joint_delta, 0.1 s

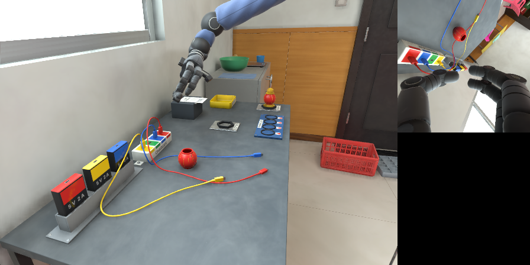R joints 73 59 -99 85 -33 48 -2, 771 -286 184, -2 88 -47, -63 35 69, 17, tips 0 -21 158, 15 19 160, -15 19 160. Torso joints 864. Base. Camera 456 440 397, 31 -86 -40, -95 -32 -3

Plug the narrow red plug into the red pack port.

R530536494635434340567501t500500500i500500500m500500500 B500500500
